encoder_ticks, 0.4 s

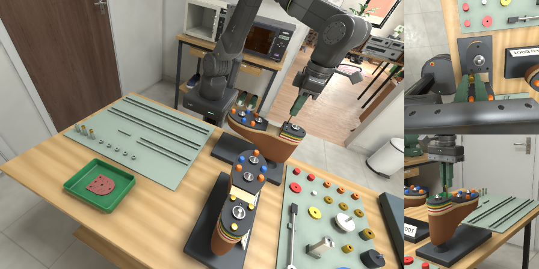R joints -56 29 70 0 80 -34, 400 391 259, 0 0 -100, 100 0 0, 10. Torso joints 412. Base. Camera 982 286 541, -72 -22 -66, -42 89 15
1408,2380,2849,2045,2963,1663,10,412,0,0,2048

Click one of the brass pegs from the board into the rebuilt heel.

1408,2383,2860,2045,2950,1663,0,412,0,0,2048
